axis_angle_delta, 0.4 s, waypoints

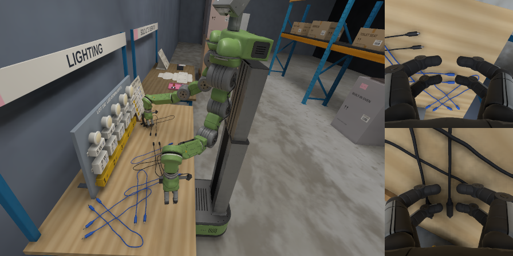R 544 -310 779, 7 -9 -99, -62 78 -11, 23, tips 18 -19 131, 18 19 130, -18 19 130, -18 -19 130. L 271 489 918, 0 -1 -100, -18 98 -1, 22, tips 18 19 130, 18 -19 131, -18 -19 131, -18 19 131. Base. Camera 239 1014 1636, -5 -84 -54, -100 0 10

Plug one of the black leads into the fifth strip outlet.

right position: 0.0 0.0 0.0; rotation: 0.32 0.95 -0.02 0.3; gripper: 2.2; thumb: 0.0 -0.1 0.0; index: 0.0 -0.1 0.1; middle: 0.0 0.1 0.0; ring: 0.0 -0.1 0.0
left position: 0.1 0.0 0.0; rotation: 0.40 0.91 -0.09 0.1; gripper: 2.2; thumb: 0.0 0.0 0.0; index: 0.0 -0.1 0.0; middle: 0.0 -0.1 0.0; ring: 0.0 0.1 0.0
base: 0.0 0.0 0.0
